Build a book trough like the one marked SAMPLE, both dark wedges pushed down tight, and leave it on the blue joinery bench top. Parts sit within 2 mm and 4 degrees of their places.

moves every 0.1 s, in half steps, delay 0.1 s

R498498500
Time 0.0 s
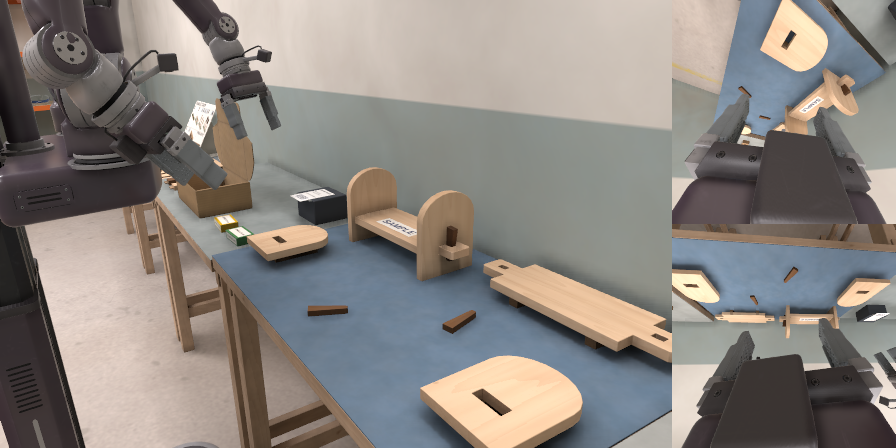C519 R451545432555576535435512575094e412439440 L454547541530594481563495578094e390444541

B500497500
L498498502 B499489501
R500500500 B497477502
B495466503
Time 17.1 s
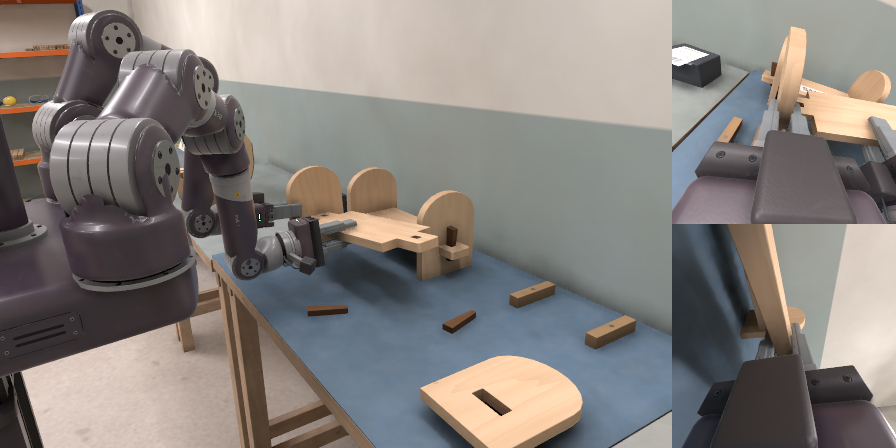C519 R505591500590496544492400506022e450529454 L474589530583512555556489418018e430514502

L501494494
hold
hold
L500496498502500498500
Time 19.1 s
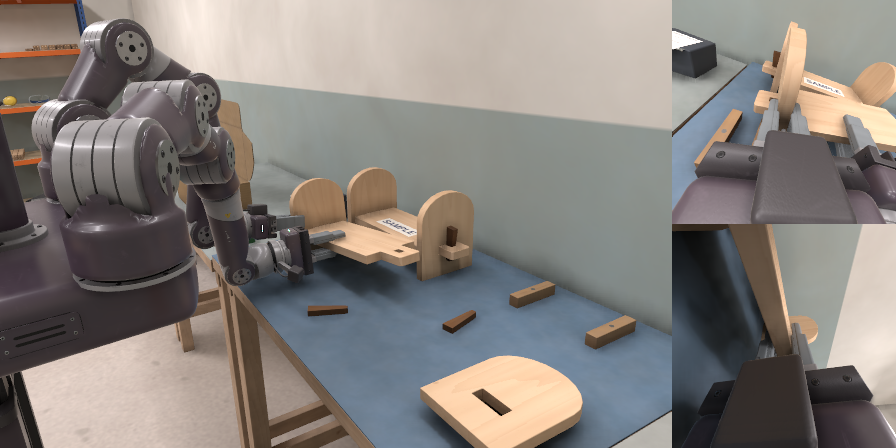C519 R498601511591498541495400506022e444541456 L475597532585512552553486417018e429522506

hold
hold
hold
R500498498 L500500498
R500502498 L500504498
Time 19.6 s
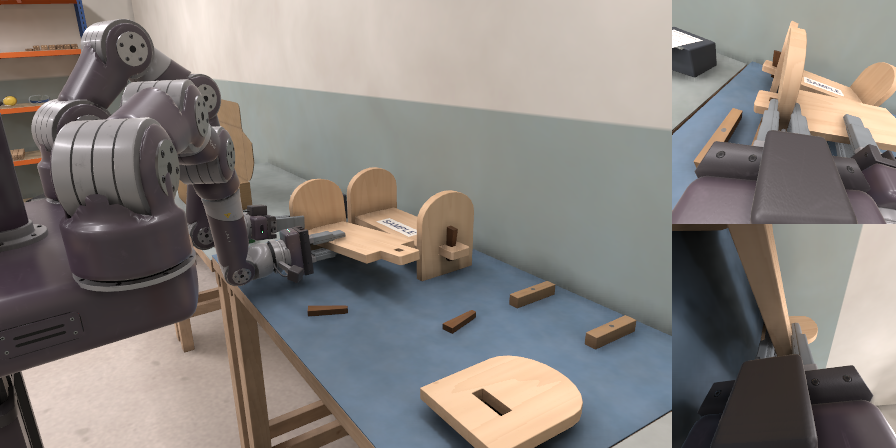C519 R498601511591497541494400506022e444541456 L475598532585512552553486417018e429522506

hold
L499502496
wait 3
L498502498
R500498498500500498520 L496502501
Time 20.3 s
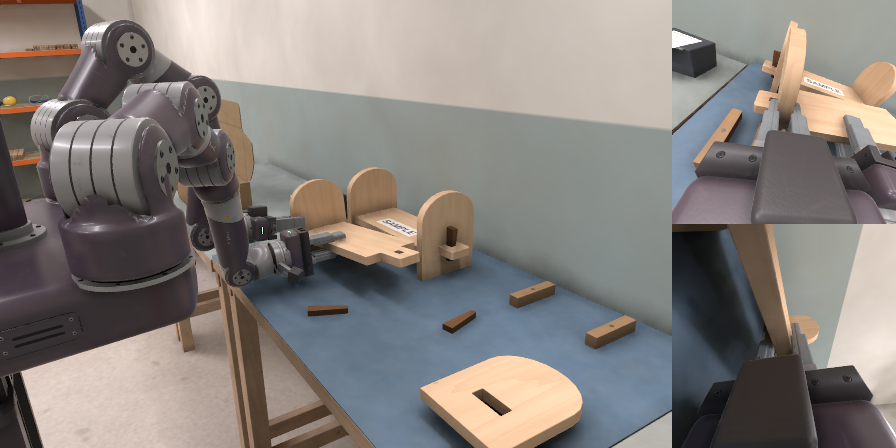C519 R498602511591497541495400506022e445542456 L475598532585512552553486417018e429523506

hold
hold
hold
hold
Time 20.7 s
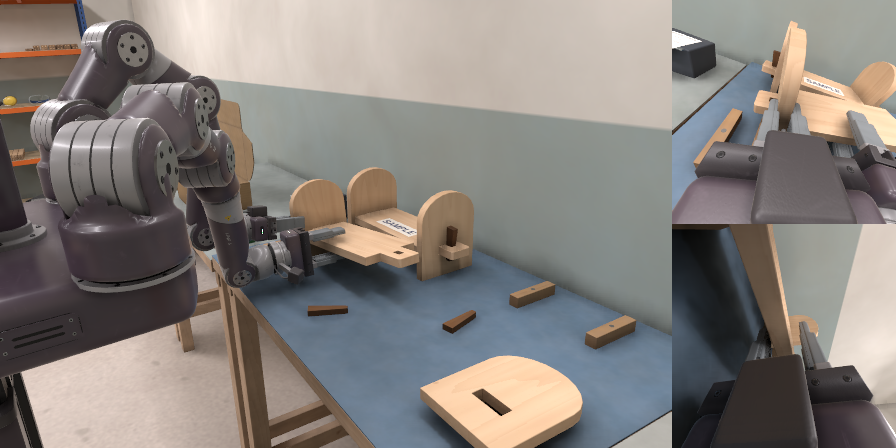C519 R498602511591497541494400506042e445543456 L475598533585511552553486416018e429523506

R498498498
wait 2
R500498498
R499498494
R498498474
R497496450500500500503
R495496424
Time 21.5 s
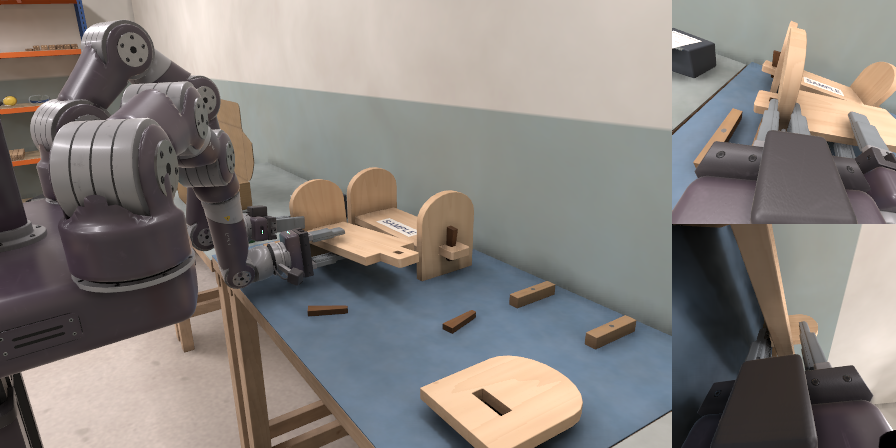C519 R498602507591497541494400506042e444541456 L475598533585511552553486416018e429523506

R495496404
R495494390502508502500
R500490383503520504504
R507482376503538508500
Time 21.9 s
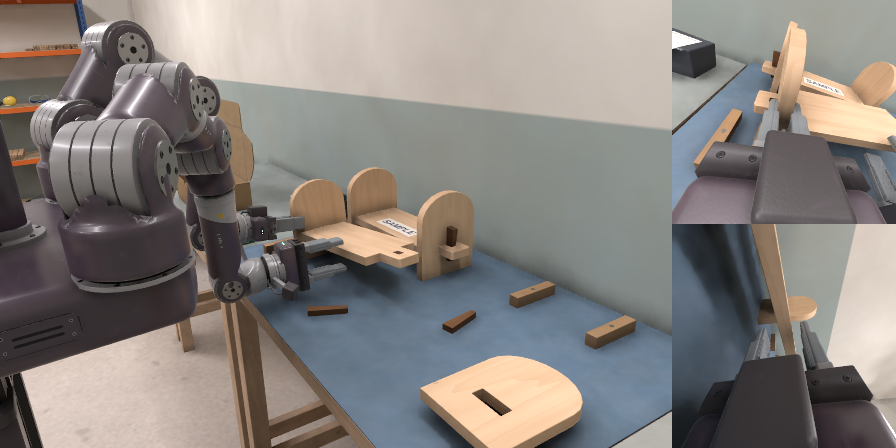C519 R497601487592498538496400505050e443535453 L475598533585511552553486416018e429523506

R516478370506556511500
R527480373508566513500
R536486380508568513500
R547490386506568513500
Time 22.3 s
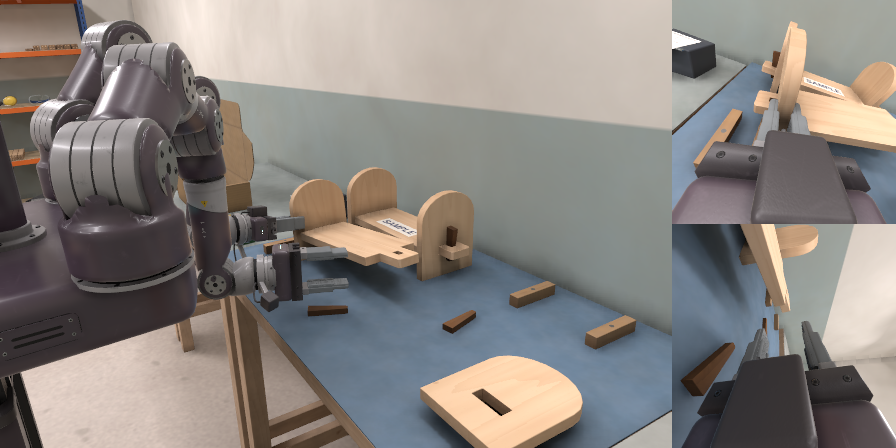C519 R502597462600506502506400501049e445526452 L475598533585511552553486416018e429523507

R553496392506568513500
R558498397506568515500
R563500402506568515500
R566502408508568515500
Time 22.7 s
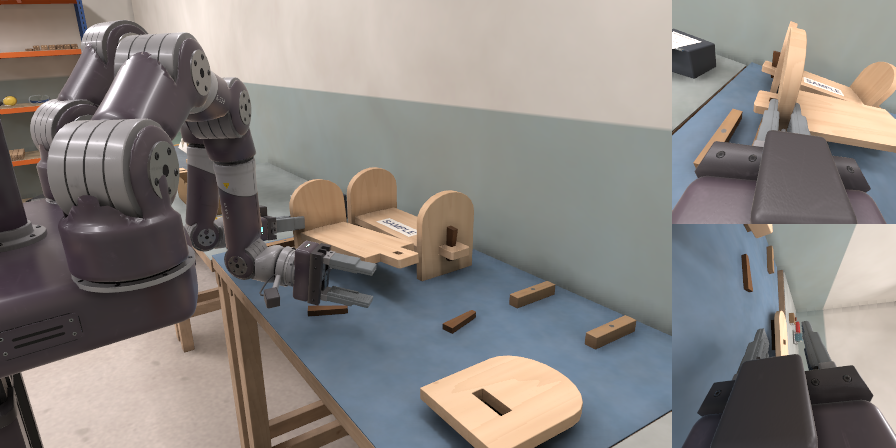C519 R512597442591515462514401494049e456522451 L475598533585511552553486416018e429523507

R566504410508568513500
R566504410506566513500
R562504412506564515500
R553502420506560513500
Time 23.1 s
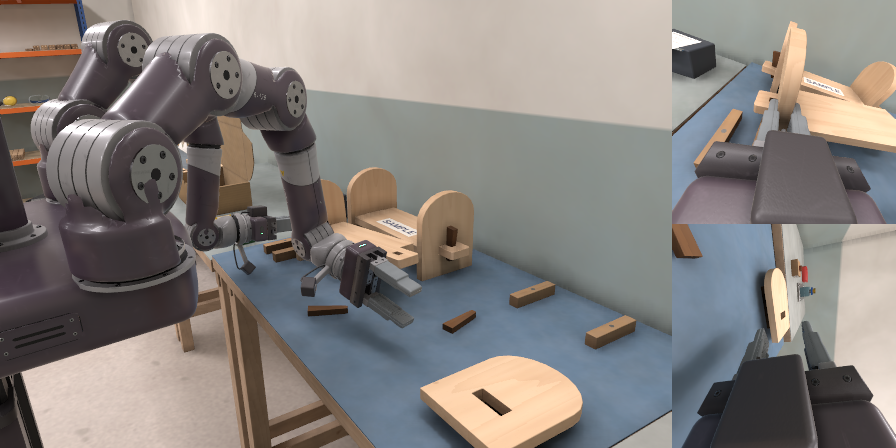C519 R528598422557527423518404480049e483520442 L475598533585511552553486416018e429523507

R545500429506554511500
R532498443505542509500
R522498458505530507500
R511498478503516504500
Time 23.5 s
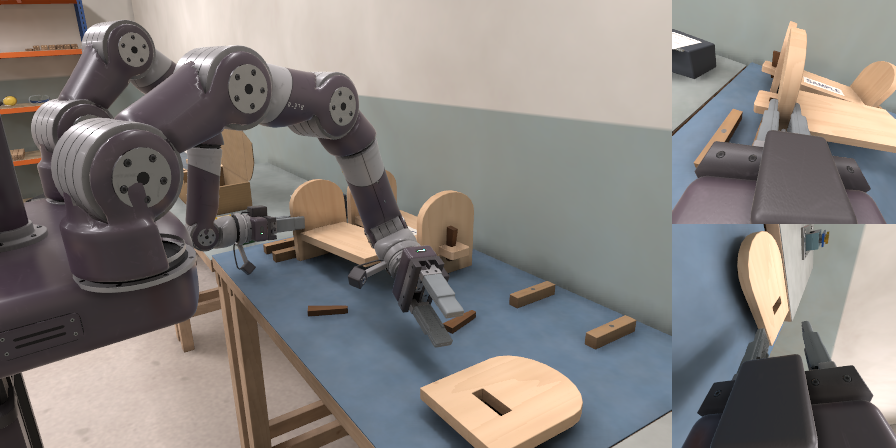C519 R536598409527533410517406470049e495522435 L475598532585511552553487416018e428523507

R503498492
hold
hold
hold
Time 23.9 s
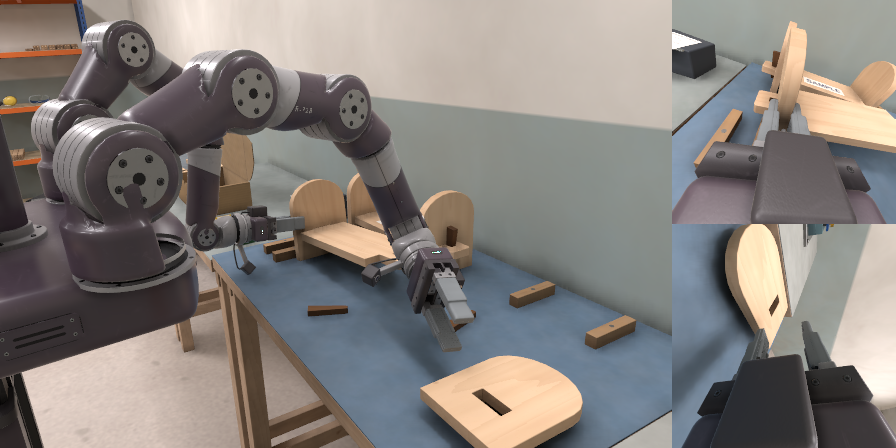C519 R538598406520535408517407468049e498522433 L475598532585511552553487416018e429523507

hold
R498500502
hold
hold
hold
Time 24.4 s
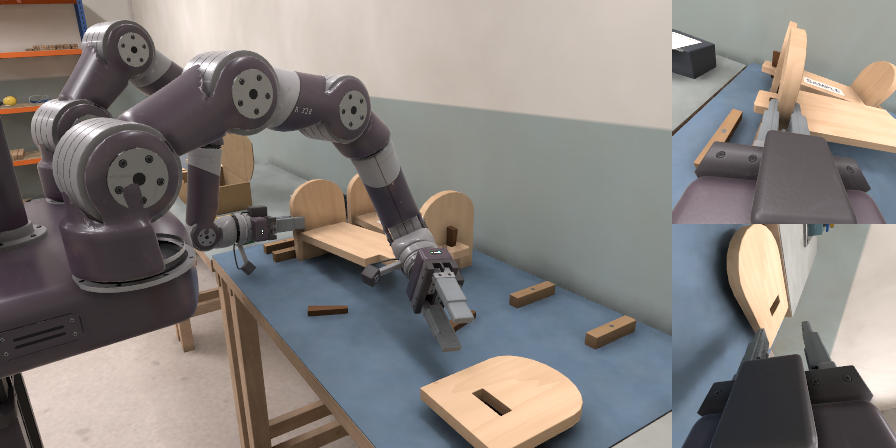C519 R538598407520535408517407468049e497522433 L475598532585511552553487416018e429523507

R499518494
R502540486498500500500
R507552479
R513550478
R521536479
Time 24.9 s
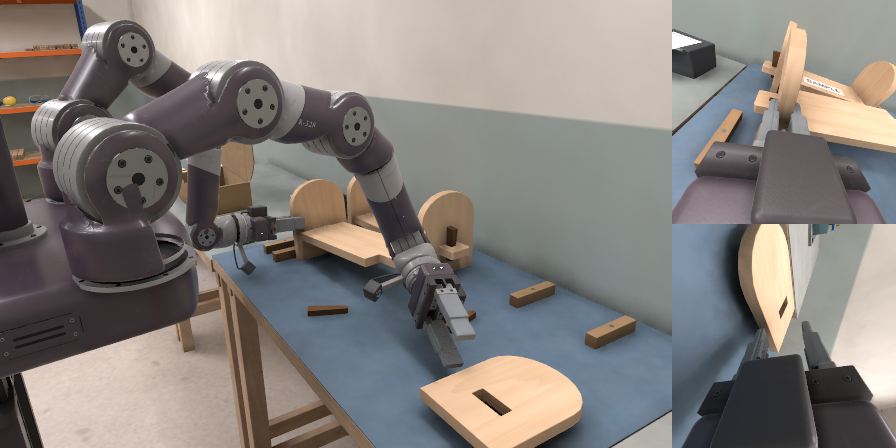C519 R539605404520534408517406469049e499529432 L475598532585511552553487416018e429523507

R529518480
R530506484
R522502487
hold
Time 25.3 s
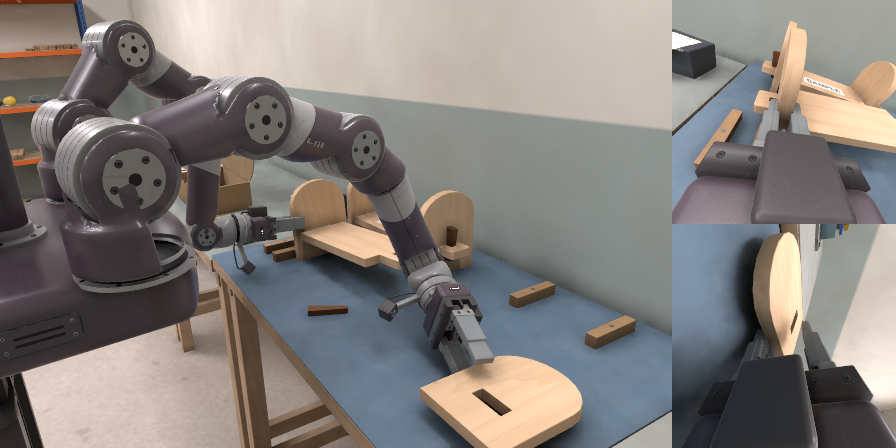C519 R545610400520534408517406469049e502535429 L475598532585511552553487416018e428523507

R502496498500498498481
R498488500496498499500
R498480500494500499460
R500474500492500499469
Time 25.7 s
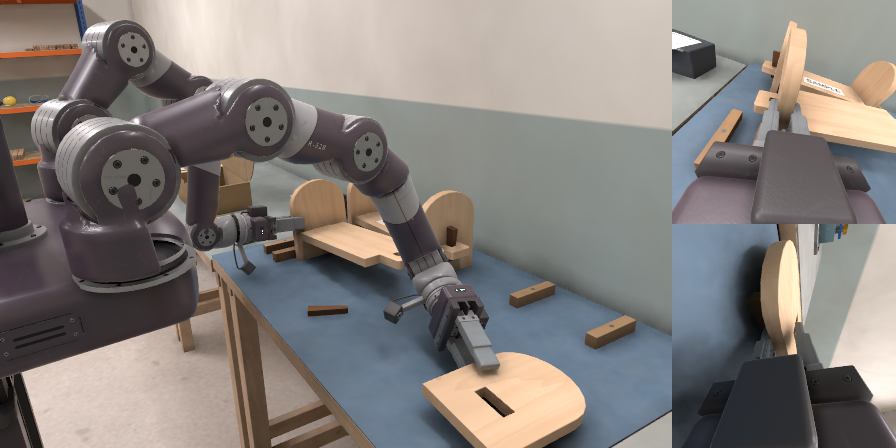C519 R546610399521533408516406470031e502536428 L475598532585511552553487416018e429523507

R498472500490500499500
R498480500
R496492501498500500500
R498496500
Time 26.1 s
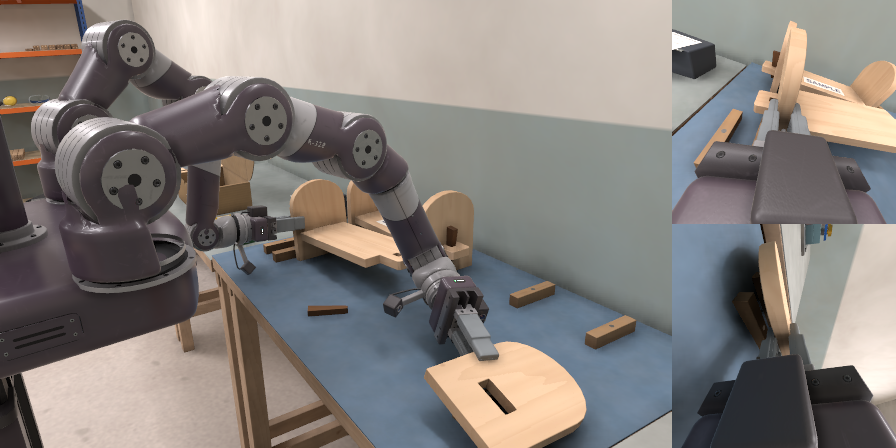C519 R546605399521527406515404476018e502535429 L475598532585511552553487416018e429523507

hold
hold
hold
R494480513505492495500
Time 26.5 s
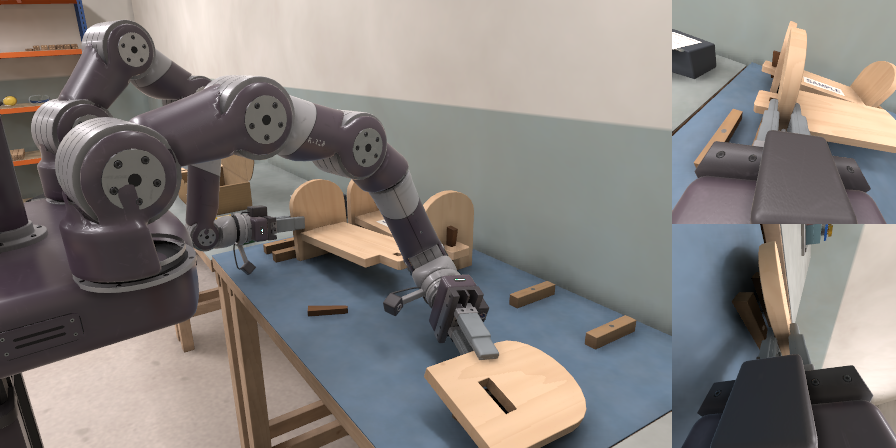C519 R546605399521528406515404475018e502534429 L475598532585511552553487416018e428523507

R488462530515482490500
R480444547524474486500
R476436558528470484500
R473438566532466481500
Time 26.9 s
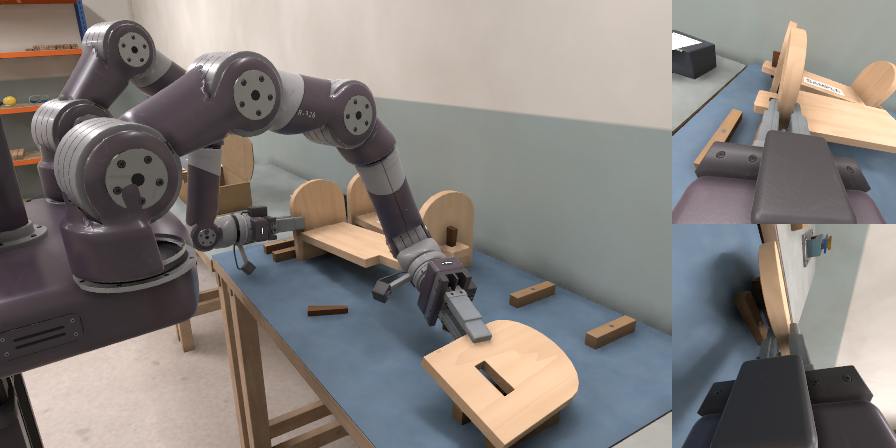C519 R544599405534536413514407467018e498521431 L475598532585511552553487416018e429523507

R472446571532466481500
R470454573532466481500
R470462573532466481500
R468472573534466481500
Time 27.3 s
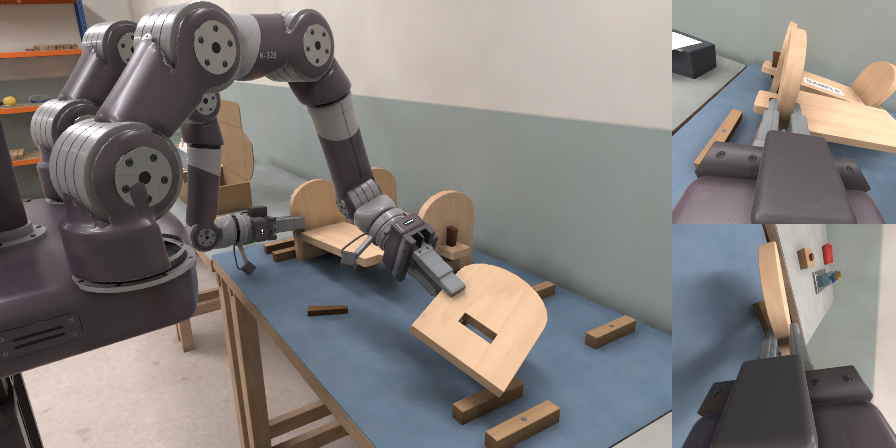C519 R538587421562549439513416447018e481496433 L475598532585511552553487416018e429524507

R468478573534466481500
R470486573532466481500
R470492573532464481500
R471498569534464481500
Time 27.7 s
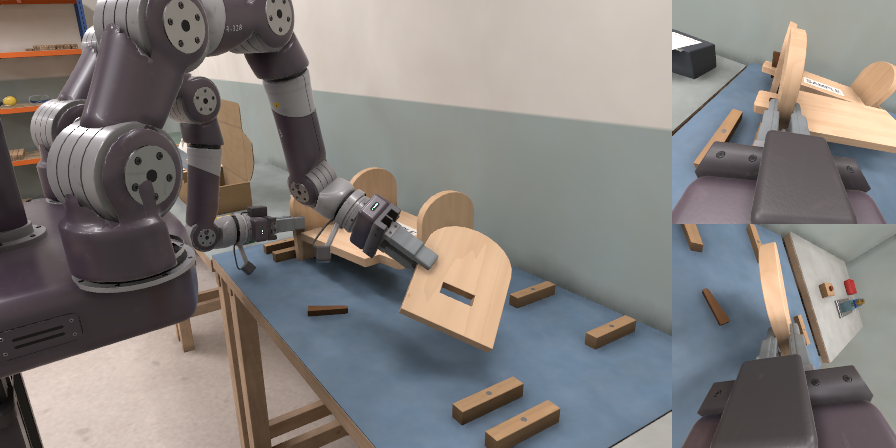C519 R532584435579551465518428433018e472491432 L475598533585511552553487416018e429524507

R473502564534464481500
R474506560534464481500
R476510556534464481500
R479514549534464481500
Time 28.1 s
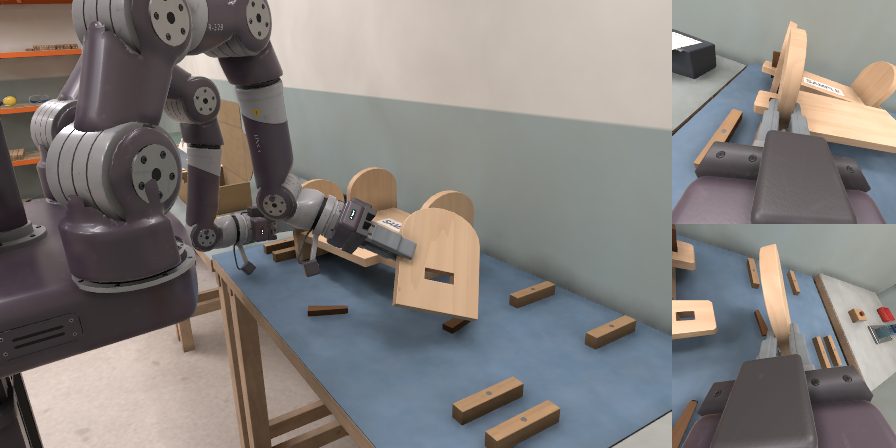C519 R525585450590543504530444423018e465495432 L475598533585511552553487416018e429524507

R482518543534464481500
R485520534532466483500
R487518524530470486500
R490514516523478489500
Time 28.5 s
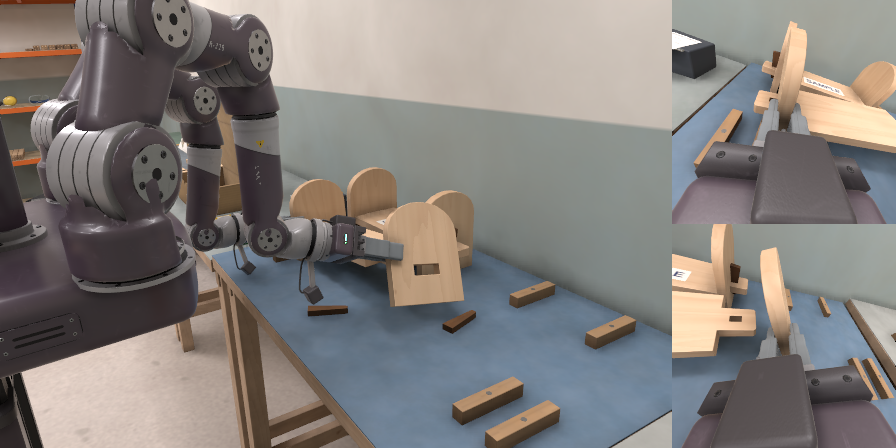C519 R522588458590529532542456421018e466504432 L475598533585511552553487416018e429523507

R493510509517484490500
R497504505e509526493
R498500500504498497500e503512494
Re499502496
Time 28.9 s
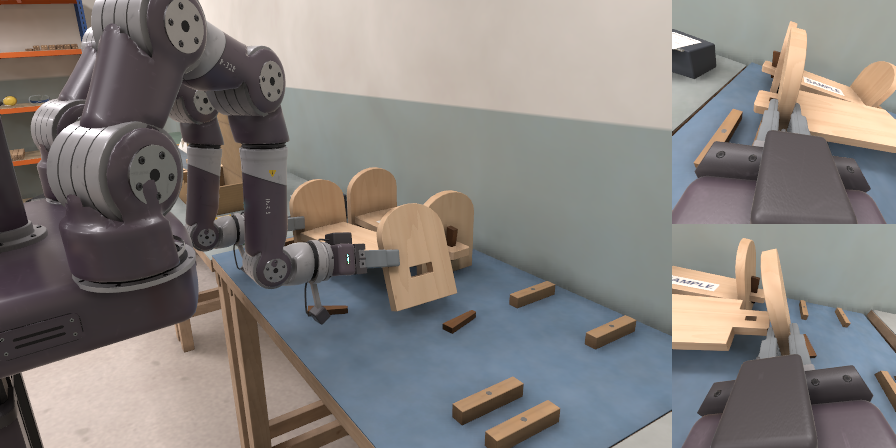C519 R521591460587519546550463421018e469512431 L475598533585511552553487416018e429523507

hold
R500496498502500498500
hold
hold
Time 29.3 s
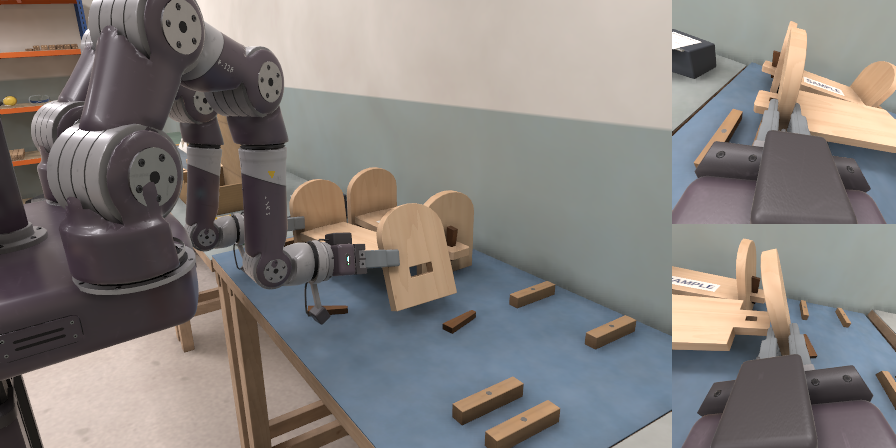C519 R521591460587519546550464421018e469512430 L475598533585511552553487416018e429523507

R495494509499498496500
R493488519501498494500
R491486523501498494500
R493486521501498496500
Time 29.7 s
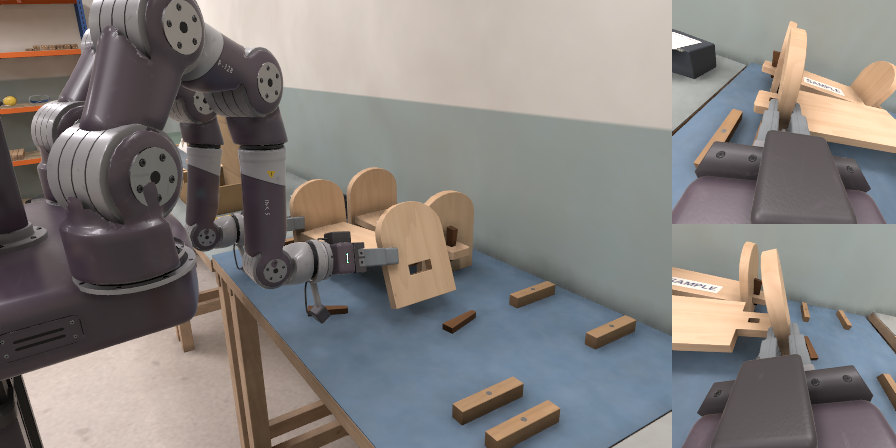C519 R520590463587517547550463422018e467512431 L475598533585511552553487416018e429523506

R494492515
R495496509
R496502503
R498508500
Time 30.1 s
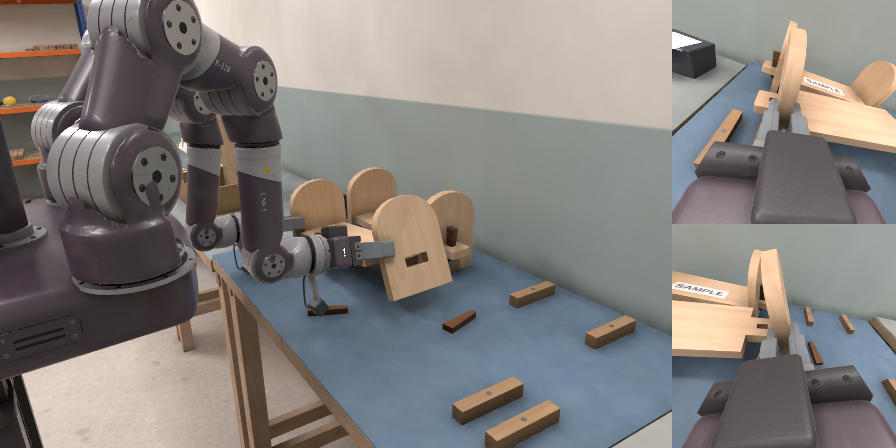C519 R519589466586516548550463422018e466512432 L475598533585511552553487416018e429523506

R500510498504498499500
R499508496508498503500
R499504494518500510500
R501500494524500515500
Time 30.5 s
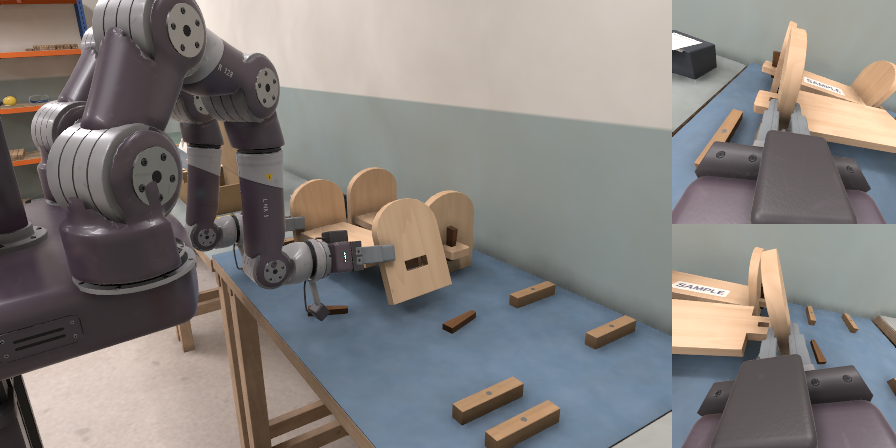C519 R519591466586515549551465421018e467514432 L475598532585511552553488416018e429523506

R501498496527500516500
R499496496527500516500
R498494500520500511500
R495494505513500506500
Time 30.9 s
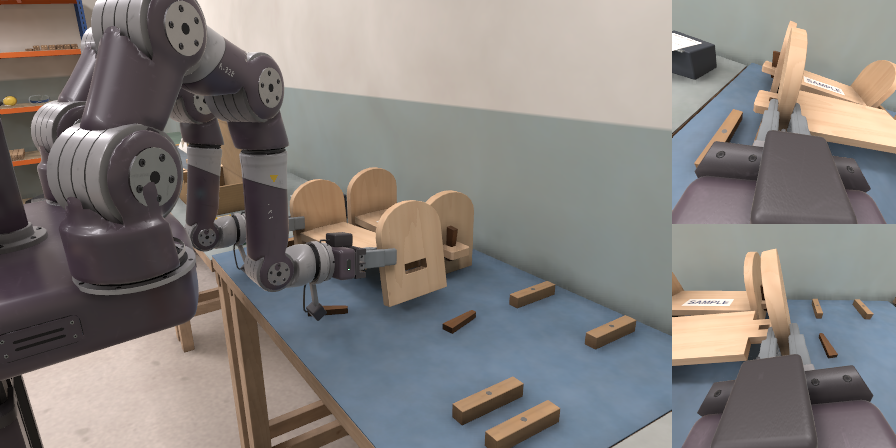C519 R520591465584517552554486417018e469514430 L475598533585511552553488416018e429523506

R493494509
R491494511
R493494509
R496496503
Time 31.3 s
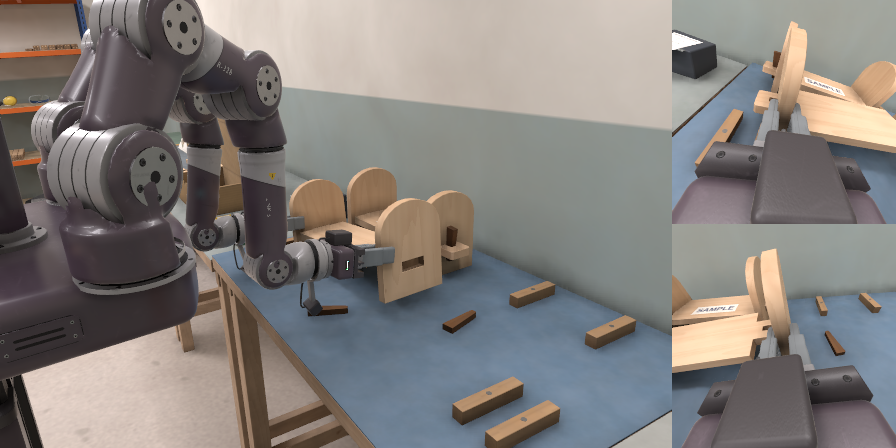C519 R519591466584517552554492416018e467513431 L475598533585511552553487416018e429523506

hold
hold
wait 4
R495498505
R490498512502500498500
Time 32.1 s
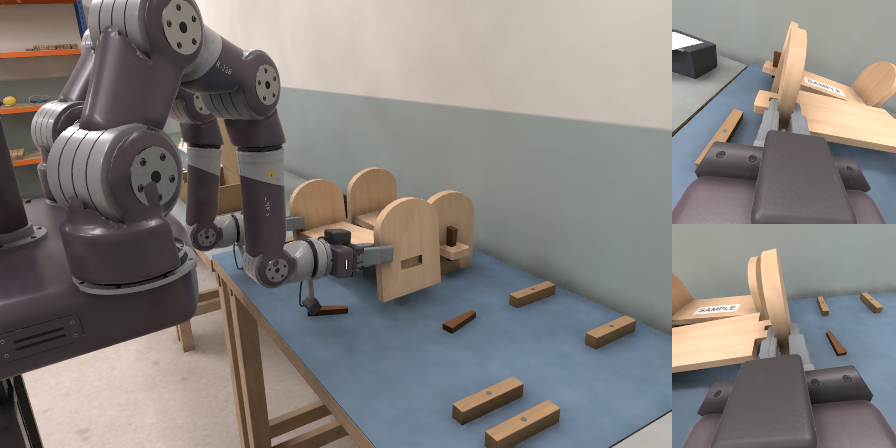C519 R518590467584517552554492416018e467513431 L475598533585511552553487416018e429523506

R483500521 L499500496498500500500
R482504527502498500500
R482506529504498499500 L501500494500502502500
R481508525504498501500 L501500492503502504500
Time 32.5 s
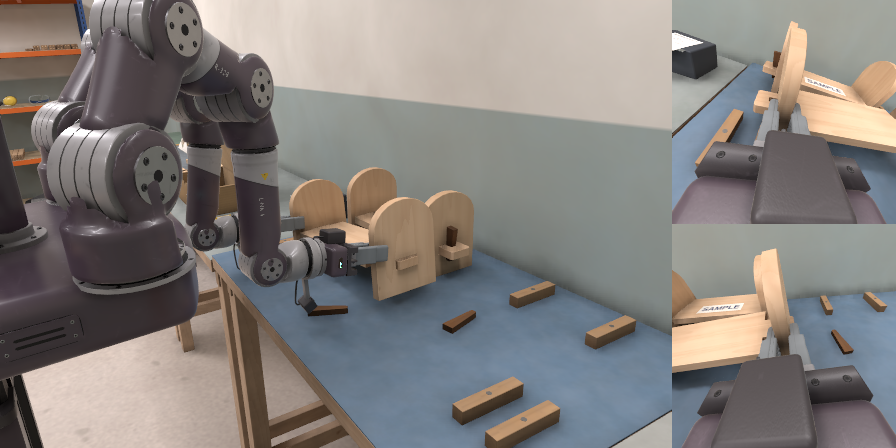C519 R516591471584516552554493416018e464514433 L475598533585511552553487416018e429523506

R483510521504498501500 L503500490505502503500
R486512516504496501500 L504500487505502503500
R493512509506494501500 L506500487505504505500
R496512503506496501500 L506498487505504505500
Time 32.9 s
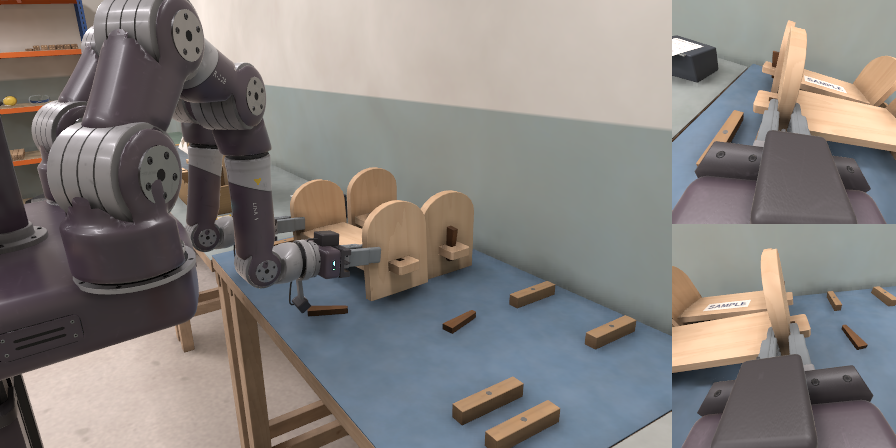C519 R513595475583516553554495416018e462518436 L475598532584512553554493416018e430523505

R500510498504498501500 L506498487505504503500
R498508498504498501500 L506498487505504503500
R498506500 L504498487502504502500
R498504500502498502500 L505498489500504500500
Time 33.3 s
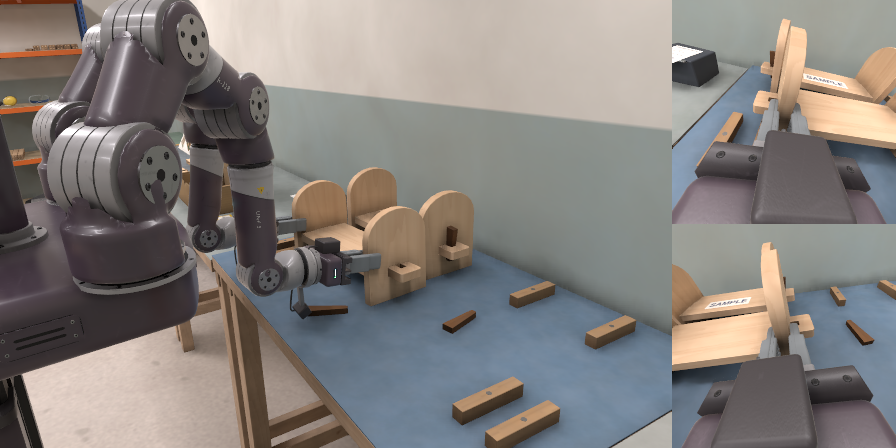C519 R513597475583515554555498416018e462521436 L476598531584512553554499416018e431523504

R498504502
hold
hold
R498506502501498504522 L505498491498504500522
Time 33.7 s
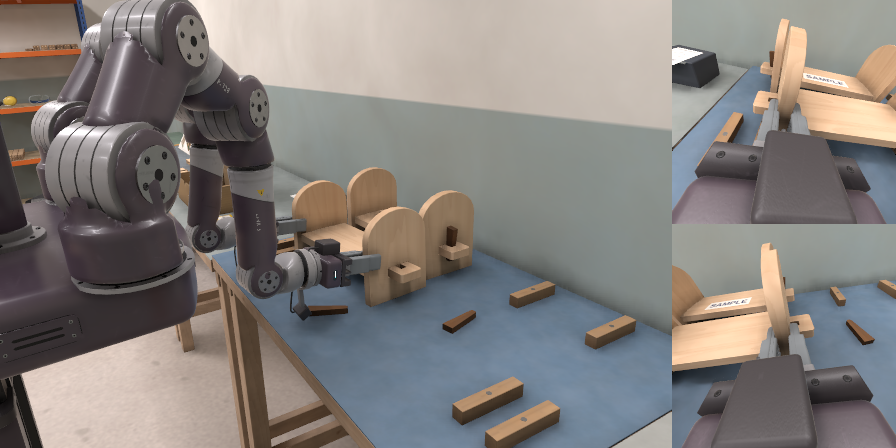C519 R513597474583515554555499416018e463521436 L476598530584512553554500416018e431523504

hold
R500502498
hold
L498496498500502500500
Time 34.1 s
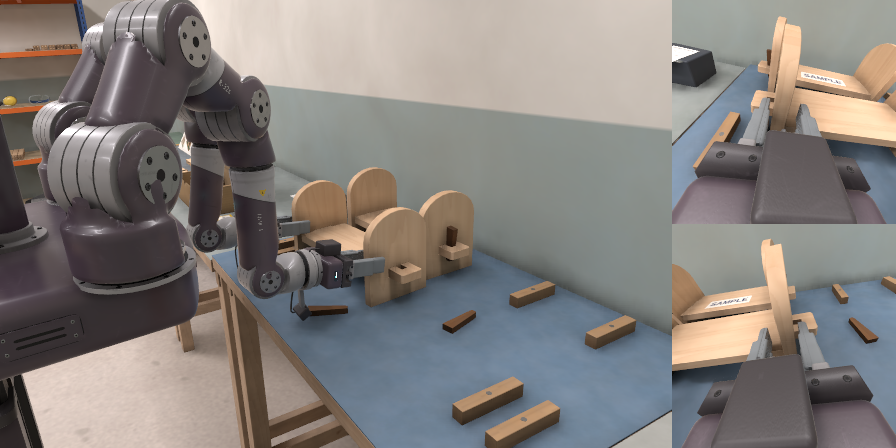C519 R513598475582516554555500417040e463521436 L477598530585513552552500415040e431523503

hold
L500498498
hold
hold
hold
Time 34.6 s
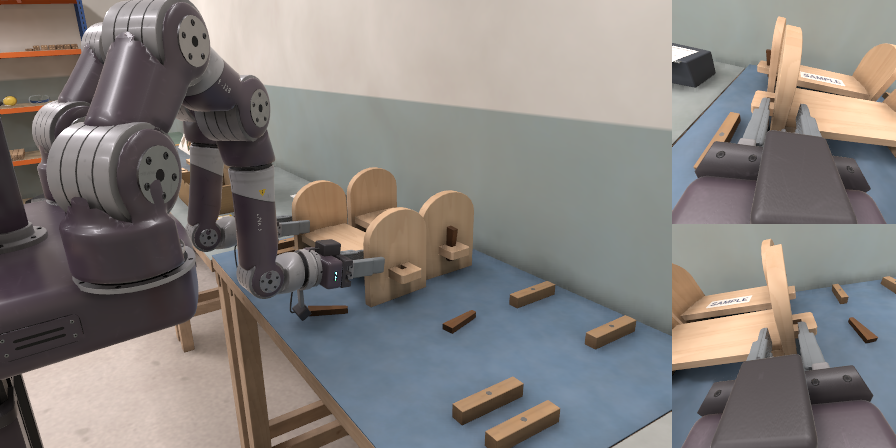C519 R513598475582516555555500417040e463521436 L476598530585513551552500414040e431523504

hold
L499498496
hold
L499498496
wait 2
R466490476 L464490477
